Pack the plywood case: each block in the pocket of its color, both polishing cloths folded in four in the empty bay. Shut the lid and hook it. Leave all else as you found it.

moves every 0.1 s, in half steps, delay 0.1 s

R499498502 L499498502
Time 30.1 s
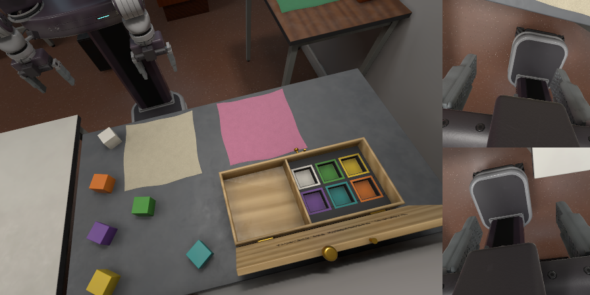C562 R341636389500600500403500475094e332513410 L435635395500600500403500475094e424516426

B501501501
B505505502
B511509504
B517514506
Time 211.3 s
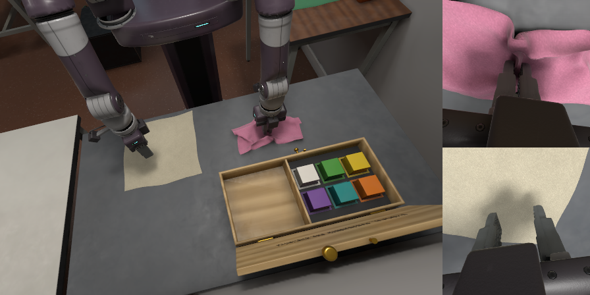C562 R423656330500600499551500414042e418537364 L525675354500600501402500481013e518552376

L501502498500500500511
L501506498
L500508500500500500511
hold
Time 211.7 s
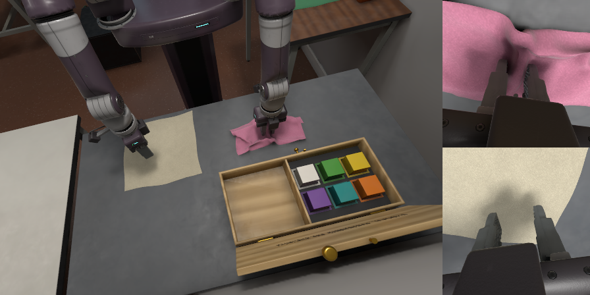C562 R423655330500600499551499414042e418537364 L526675353500600501402500481034e518552376

L500508500500500500512
hold
L500508500500500500513
L501508498
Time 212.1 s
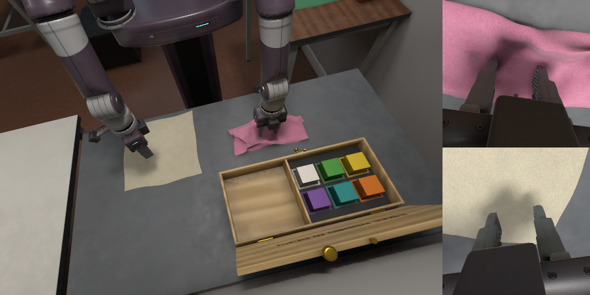C562 R423656330500600499551500414042e418537364 L526675353500600501402500481057e518553376

hold
hold
hold
L502488501500500500497
L503480499498500499490
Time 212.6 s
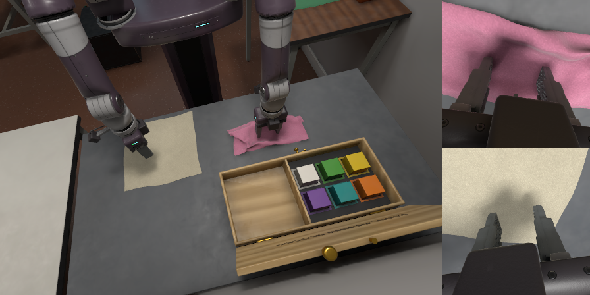C562 R423656330500600499551500414042e418537364 L526675352500600501402500481058e518552376

L509482497498500499488
L518486495498500499500
hold
hold
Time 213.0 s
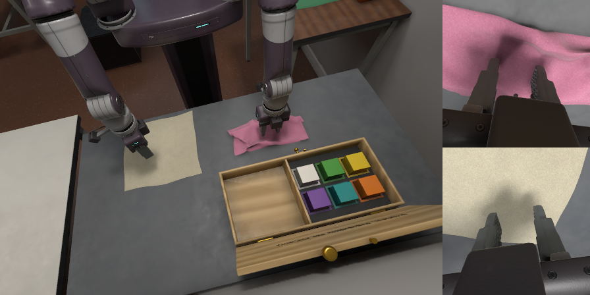C562 R423655330500600499551500414042e418537364 L528671351500600500402500481042e520550377

hold
L499500502
L498510506
L496520509
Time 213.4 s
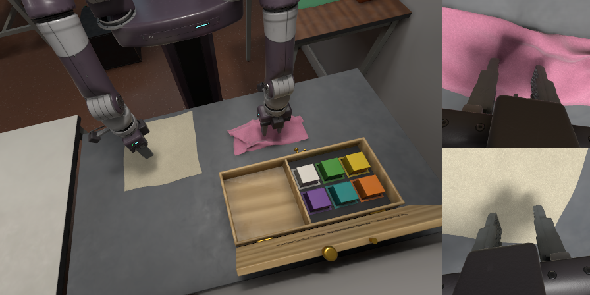C562 R423656330500600500551500414042e418537364 L528672351500600500402500481042e520550377

L495522507
L498518503499500502500
L499516502
hold
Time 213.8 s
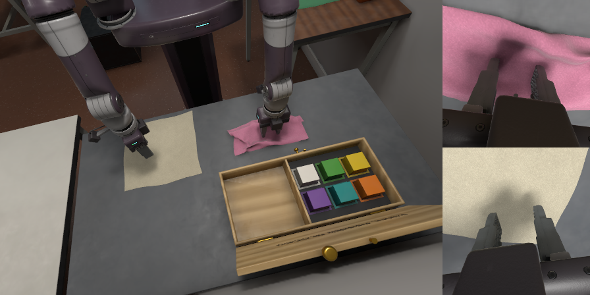C562 R423655330500600499551499414042e418537364 L528675352500600500402500481042e520553376

L501512503
L501510503500500500500
hold
L499510504500500500500
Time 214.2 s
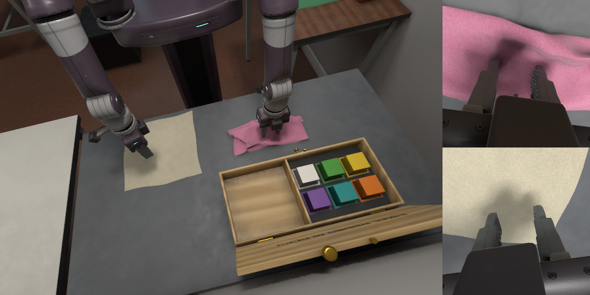C562 R423656330500600500551500414042e418537364 L528675352500600500402500481042e520553376

hold
hold
L499510504500500500490
hold
L500508507500500500490
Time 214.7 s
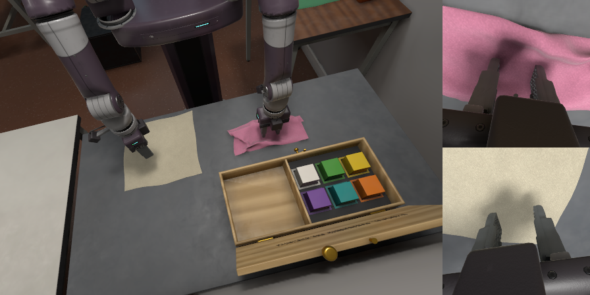C562 R423656330500600499551500414042e418537364 L528675352500600500402500481033e520553376

L500508507500500500490
L499510509500500500490
R501498503 L499510509500500500490
L499510509502500501490
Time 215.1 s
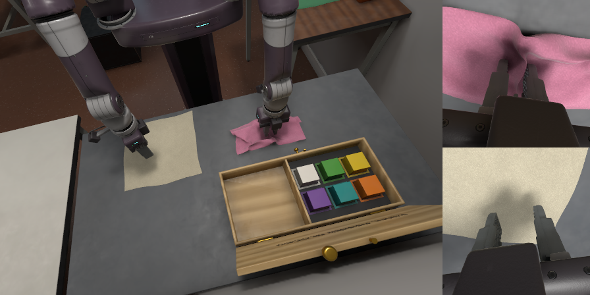C562 R423656330500600499551500414042e418537364 L528675353500600500402500481014e520552377

L499508509502500501493
L499510509502500501494
L498510506
hold
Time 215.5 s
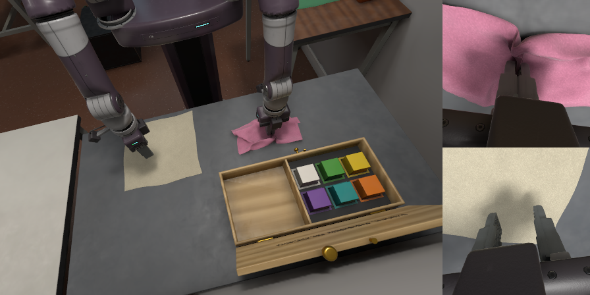C562 R423656330500600499551500414042e418537364 L528675353500600500402500481005e520552377

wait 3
L499498504500500500500
L498496506
L498486503500500500495
L498472503
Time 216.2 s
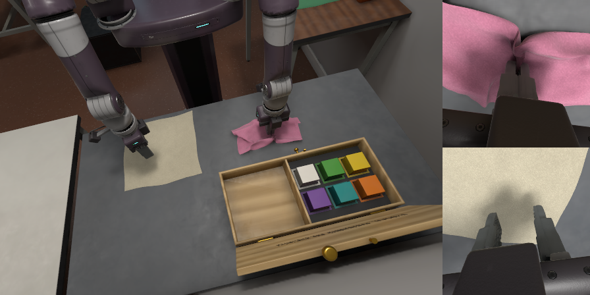C562 R424656330500600500551500414042e418537364 L528674354500600501402500481004e520551377

L499458502
L499450502
L500456500
L502466501
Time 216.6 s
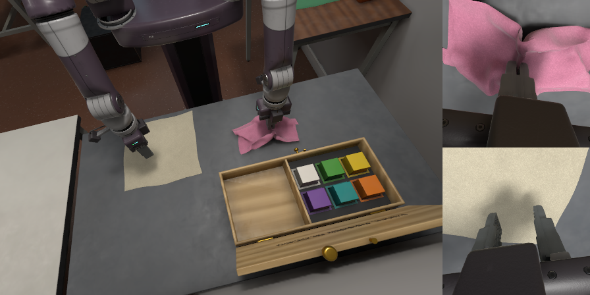C562 R423655330500600500551500414042e418536364 L528664353500600500402500481002e519543380

L501482503
hold
hold
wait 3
L498482503
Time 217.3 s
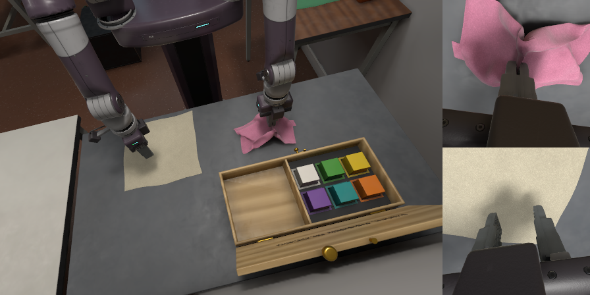C562 R424655330500600500551500414042e418536364 L528662354500600501402500481002e519541381

L499462504
L499448504
L498440503
L499446502
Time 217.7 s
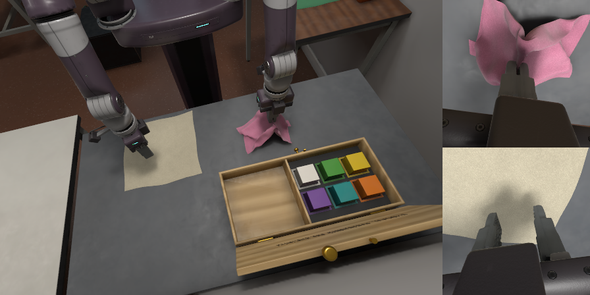C562 R424656330500600500551500414042e418537364 L528653354500600500402500481002e517532385

L500456500
L500474500
hold
hold
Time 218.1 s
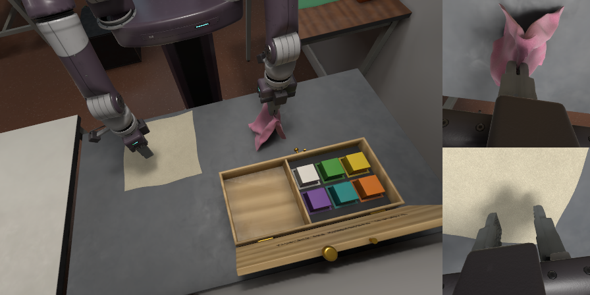C562 R424656330500600500551500414042e418537364 L527646354500600500402500481002e516528388

hold
L501498503
hold
hold
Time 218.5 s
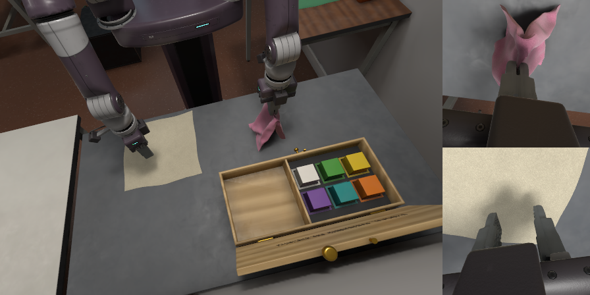C562 R424656330500600500551500414042e418537364 L528646354500600501402500481002e516528388

hold
hold
hold
hold
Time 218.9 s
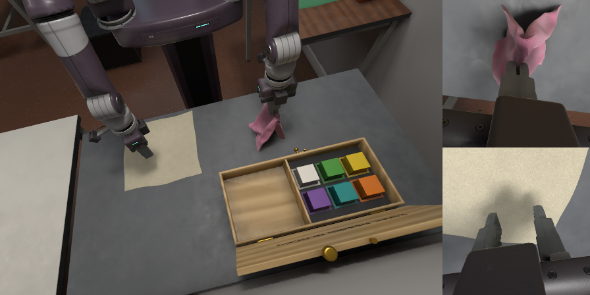C562 R424656330500600500551500414042e418537364 L528646354500600501402500481002e516528388

hold
hold
hold
hold
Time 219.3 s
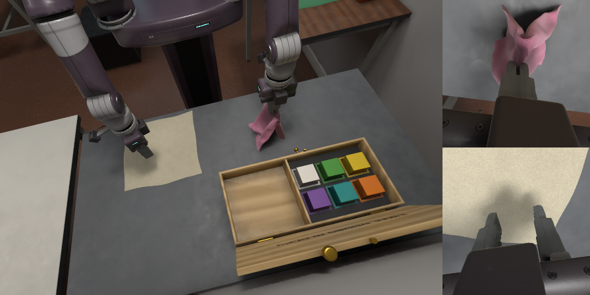C562 R424656330500600500551500414042e418537364 L528646354500600501402500481002e516528388

hold
hold
L499482502
L496462502
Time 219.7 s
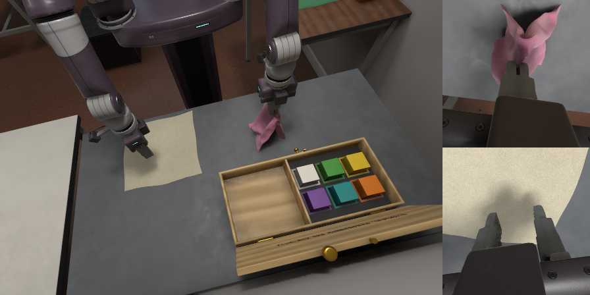C562 R424656330500600500551500414042e418537364 L528645354500600501402500481002e516527388

L494442501
L490430493
L478434482
L466444472
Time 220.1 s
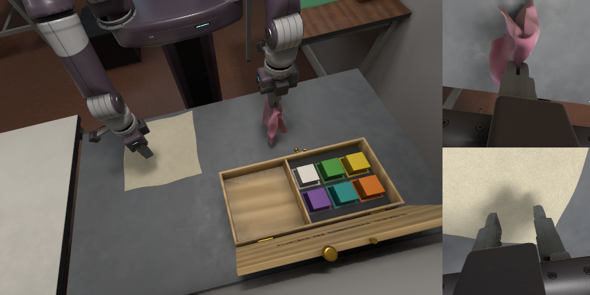C562 R424655330500600500551500414042e418537364 L526632353500600500402500481002e513519394

L457456463
L452466457
L449472458
L451474459499498502500
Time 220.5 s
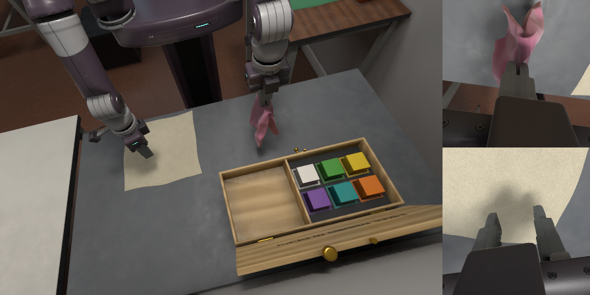C562 R423656330500600500551500414042e418537364 L516623344500600501402501481002e506518393

L460478467
L470484477
L485490487
L495496497
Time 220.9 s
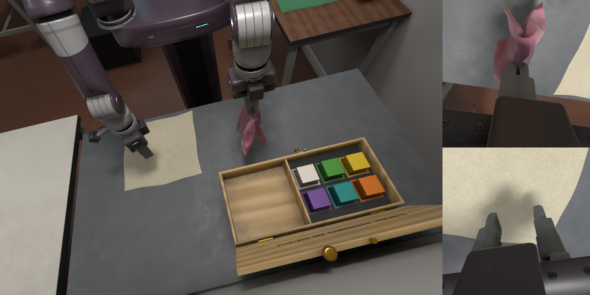C562 R423656330500600499551500414042e418537364 L508619337500600501402500480002e503518391

hold
hold
hold
L501498503
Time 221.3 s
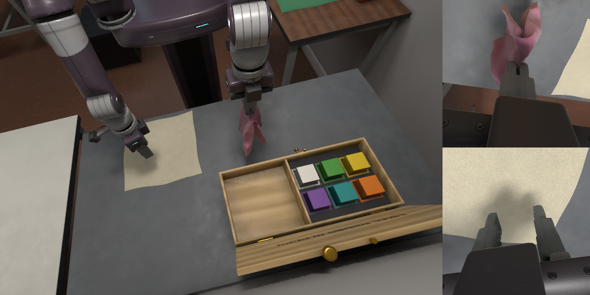C562 R423656330500600500551500414042e418537364 L508619337500600500402500480002e503518391

hold
hold
L504498505 B500501498
L504498508500498500500 B501501495
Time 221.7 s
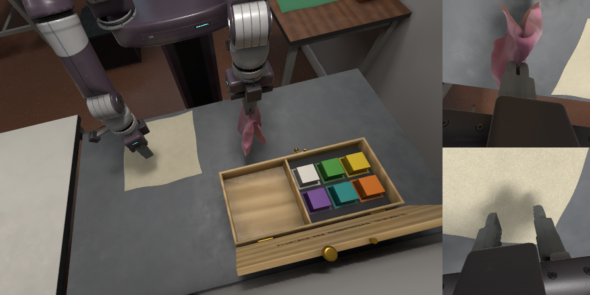C562 R423656330500600500551500414042e418537364 L508619337500600500402500480002e503518391

L508498510 B502502493
L509498511500496500500 B502502491
L511500515500494500500 B503503489
L512498521500494500500 B503504487
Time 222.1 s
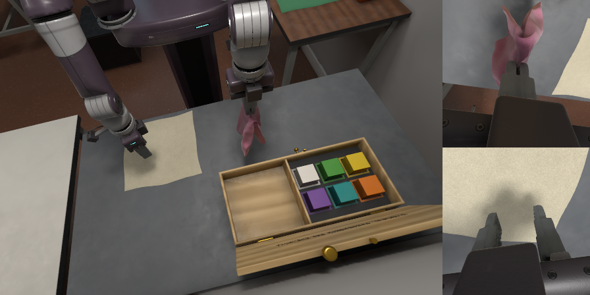C562 R422656330500600500549500413042e417537364 L508619337499600500402500480002e504517390

L515498520500494500500 B503504485
L517498521500494500500 B504504483
L517498524501492498500 B505505481
L519498525501492498500 B505505480
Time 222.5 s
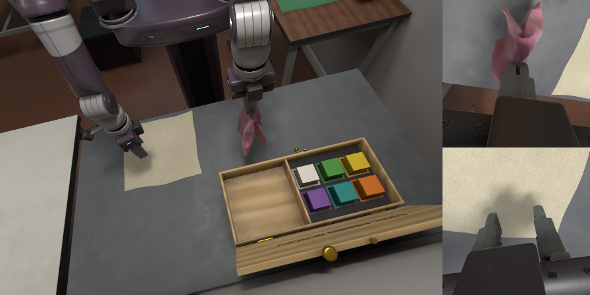C562 R418655331500600499544500410042e415537365 L508619337499600500402499480002e505515389

L521498526500492500500 B505506479
L522498528500492500500 B505506478
L521498529500490500500 B505506477
L521498529500490500500 B505506477
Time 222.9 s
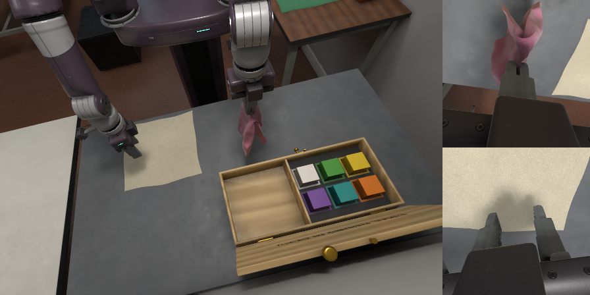C562 R413656331500600500538500408042e412537366 L508619337500600500402500480002e506513387

L521500529501492498500 B505506477
L522498528501492498500 B505506477
L521498526500490500500 B505506478
L519498528500490500500 B505506478
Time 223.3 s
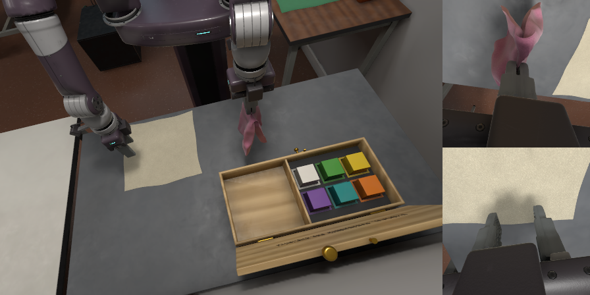C562 R408656332500600500532500405042e409537367 L508619337500600500402500480002e507511385

L519498528501492498500 B505505479
L519498525500492500500 B505505480
L517498524500492500500 B504505481
L517498521500494500500 B504505482
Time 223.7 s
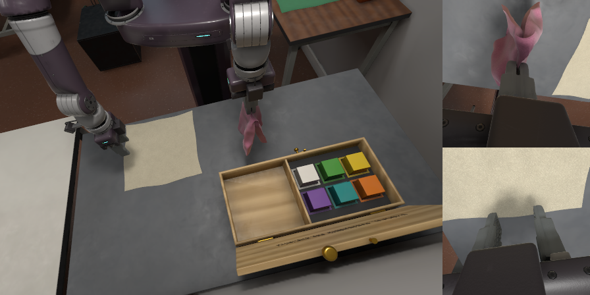C562 R403656334500600500525500403042e407537368 L508619337500600500402500480002e508509383

L515498520500494500500 B504504484
L513498516501494498500 B503503487
L510500514501496498500 B502503489
L508498513500496500500 B502503491
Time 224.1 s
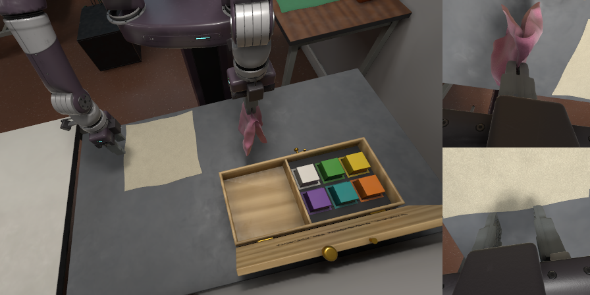C562 R400656335500600500521500402042e405537369 L508619337500600500402500480002e508508381

L506498512 B502502493
L504498508 B501501495
hold
hold
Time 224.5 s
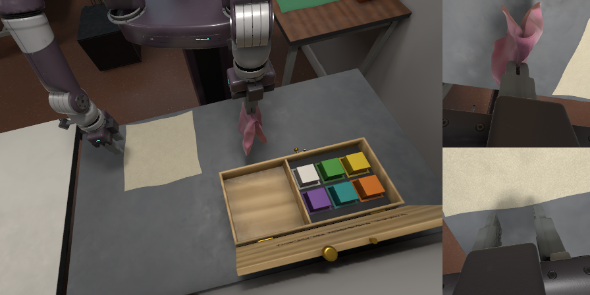C562 R399656335500600500519500402042e405537369 L508619337500600500402500480002e508508381

hold
hold
hold
hold
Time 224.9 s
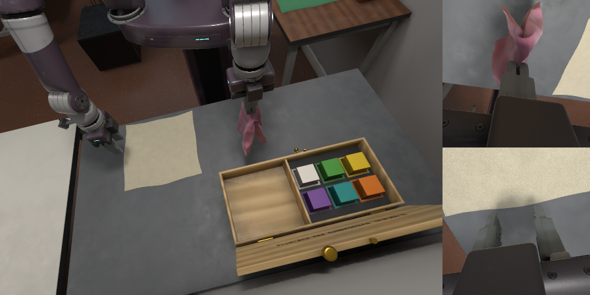C562 R399656335500600500519500402042e405537369 L508619337500600500402500480002e508508381

hold
hold
hold
hold
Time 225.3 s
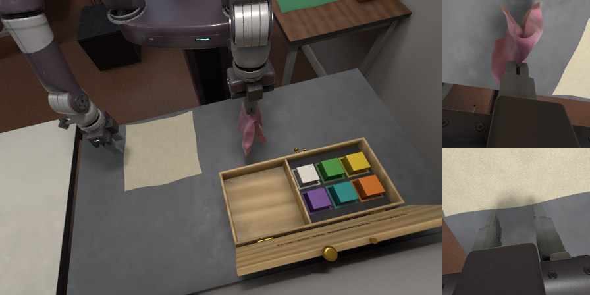C562 R399656335500600500519500402042e405537369 L508619337500600500402500480002e508508381

hold
hold
hold
hold
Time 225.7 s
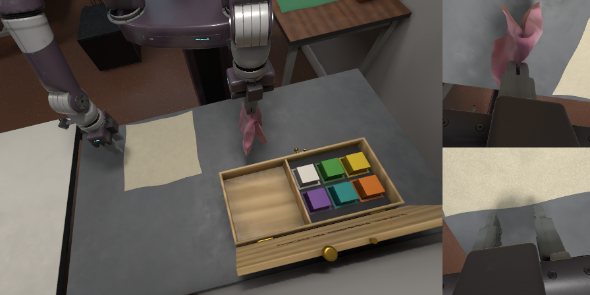C562 R399656335500600500519500402042e405537369 L508619337500600500402500480002e508508381

L506498485
L512498462498498499500
L518498439496498499500
L523498421
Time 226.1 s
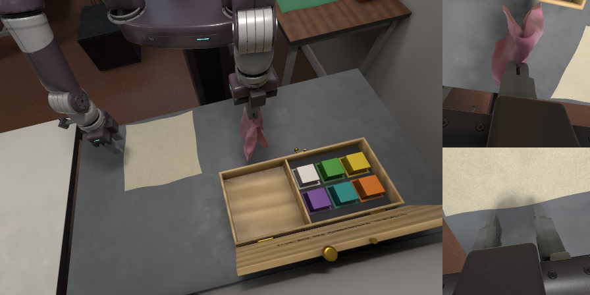C562 R399656335500600499519500402042e405537369 L510619329500600499402500480002e509510376

L526498413496500499500
L526498413494498498500
L527496412492498497500
L527496412
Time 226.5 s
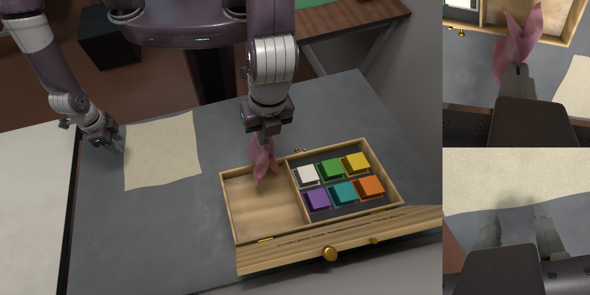C562 R399656335500600499519500402042e405537369 L516619309501600497402500479002e512518365

L528502414494500498500
L526514423
L525534449500500500500
L526552477504500501500
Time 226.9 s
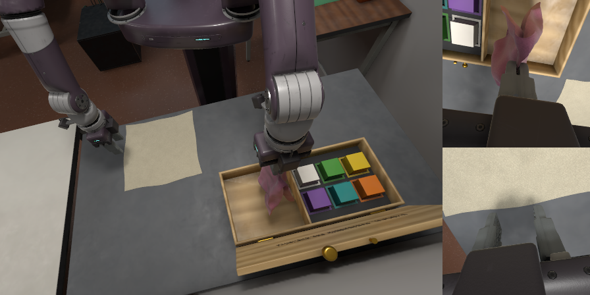C562 R399656335500600499519500402042e405536369 L522623293501600497402500479002e515529354

L529554493
L533550501502500501500
L533546506502500501500
L530546506503500499500
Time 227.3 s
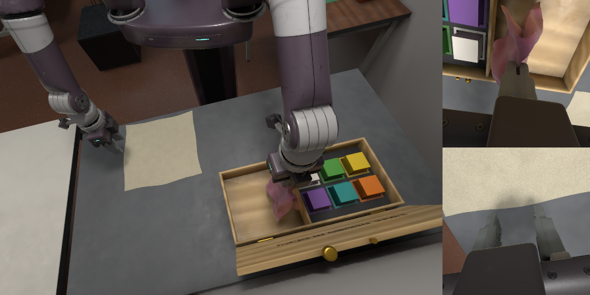C562 R399655335500600499519500402042e405536369 L529634292500600499402499479002e519538350

L506548502
L481550496
L462548495
L456544494
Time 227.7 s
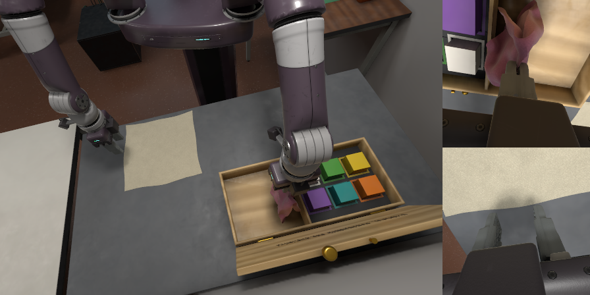C562 R399656335500600500519500402042e405536369 L525647291500600500402500479002e518546346

L454544493
L451544493
L454542493
L457542492
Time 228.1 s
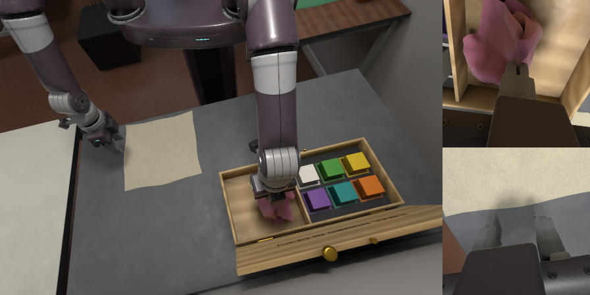C562 R399656335500600500519500402042e405536369 L516656289500600501402501479002e512554343

L457540492
L459536493
L460532494
L465530495
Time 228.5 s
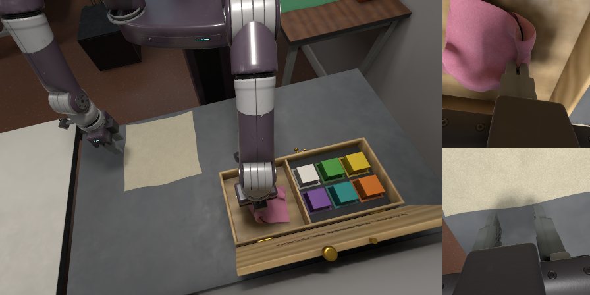C562 R399656335500600500519500402042e405536369 L507665287500600500402500479002e507562341

L469530496
L472524495499500502528
L482512497
L493500500
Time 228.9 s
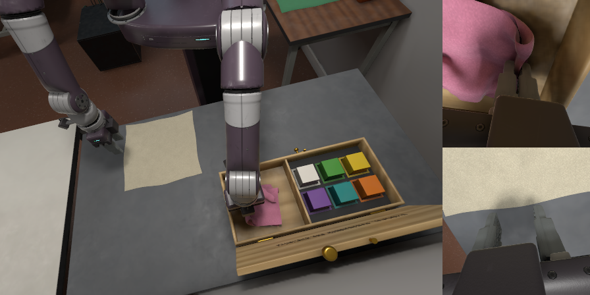C562 R399656335500600500519500402042e405536369 L501670286500600500402500479031e504568340

L498480503
L501460503
L501436503498500499500
L502418504
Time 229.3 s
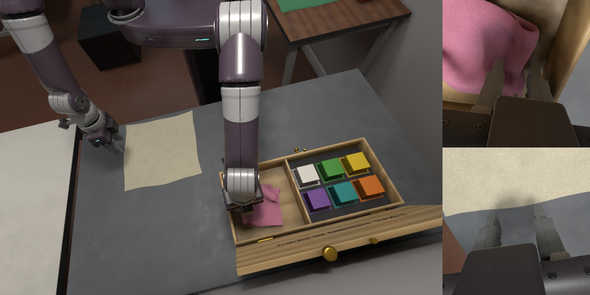C562 R399656335500600500519500402042e405536369 L501660286500600499402500479030e503561341

L502410504
L502412504500500500500
L502430504
L502452504500500500500
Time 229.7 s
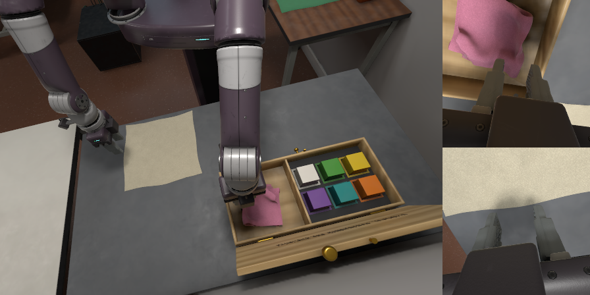C562 R399656335500600500519500402042e405536369 L501644286500600498402500479030e504547345

L502474504
hold
hold
hold
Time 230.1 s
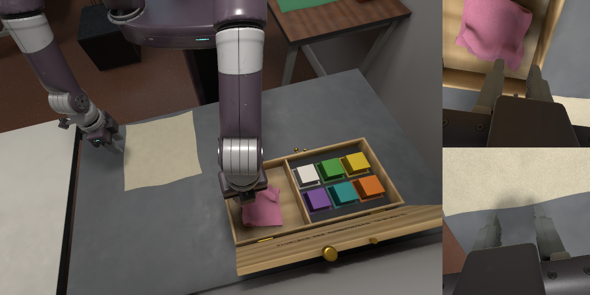C562 R399656335500600500519500402042e405537369 L502641287500600499402500479030e504545345

R502500501 L492500512500506500500
R502502501 L485504521500514500505
R499504502 L477508533500522500500
R499504502 L470510543500530500500
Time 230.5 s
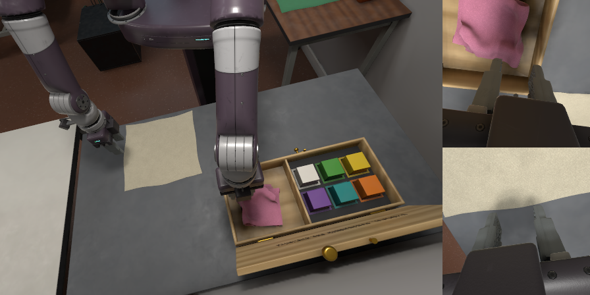C562 R399656335500600500519500402042e405537369 L499643291500600499401500489035e502543347

R499506502 L467510548500534500503
R499506502 L466510549502534501506
R499508502 L464510548502534501500
R501510503 L464510548501536498500
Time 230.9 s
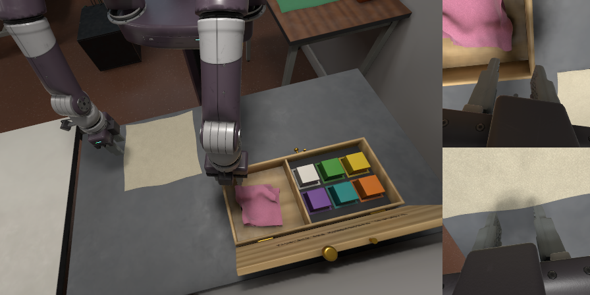C562 R398658335500600500519500402042e404539368 L491645301500600499401500515041e498539351

R501510503 L466508549501536498500
R499512502 L466506549502534501503
R499512502 L464506548502534501500
R501514503 L466504549502534501500
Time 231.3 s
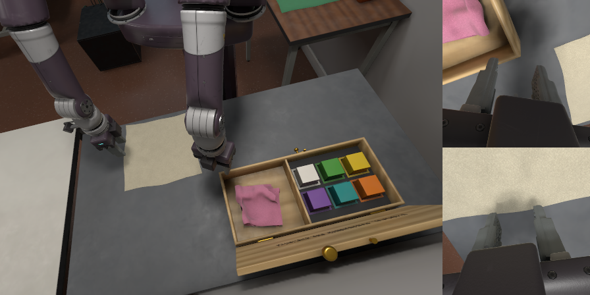C562 R398661335500600500519500402042e404541367 L483648311500600499409500541044e492536354

R501516503 L466502549502534501500
R501516503 L466502549502536501500
R501514503 L464504548500536500500
R501516503 L466506549501534498500
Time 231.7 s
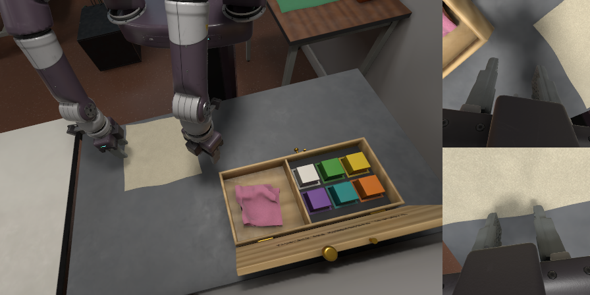C562 R398665336500600500519500402042e404544366 L475649322500600499424500565044e487533359

R499514502 L467510548502534501500
R499514502 L466514549502536501500
R501514503 L465514547500534500500
R502512501 L465518547500534500500
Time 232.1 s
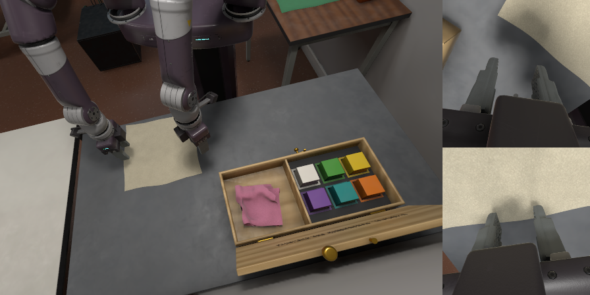C562 R398669336500600500519500402042e403547365 L467652332500600499444501583044e481533363

R502510501 L466522549502534501500
R501510503 L466524549502536501500
R499508502 L467530548500536500500
R500506500 L469538544500532500500
